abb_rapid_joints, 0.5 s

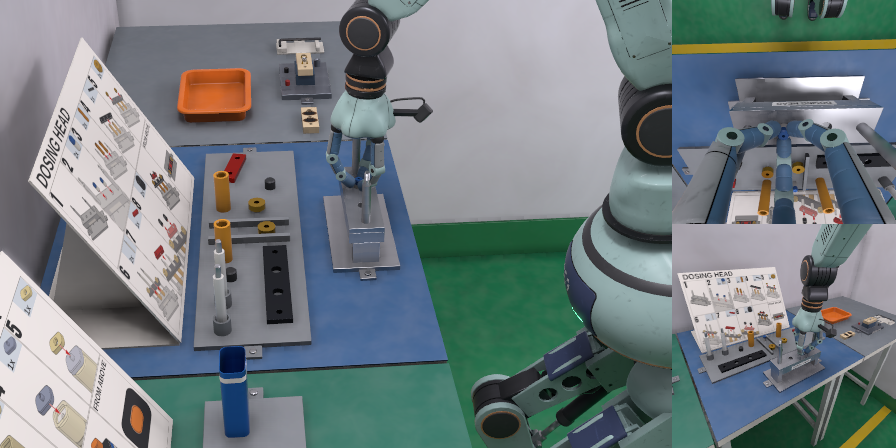R joints 14 11 121 6 36 -80, 375 -92 77, 4 1 -100, 47 88 3, 8, tips 0 -13 146, 10 6 146, -10 6 146. Torso joints 202. Camera 457 1102 811, -3 -82 -56, -100 3 1
MoveAbsJ [14.0,10.6,120.8,5.9,36.5,-80.0], vmax, fine, tool0;
g_MoveTo 8.4;
Set_thumb [0.0,-12.8,146.0];
Set_index [10.2,6.0,146.3];
Set_middle [-10.4,6.0,146.5];
Set_torso [201.7];

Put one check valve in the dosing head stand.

MoveAbsJ [14.0,10.7,120.8,5.9,36.4,-80.1], vmax, fine, tool0;
g_MoveTo 22.5;
Set_thumb [0.0,-20.6,146.2];
Set_index [17.2,10.2,146.5];
Set_middle [-18.0,9.7,146.1];
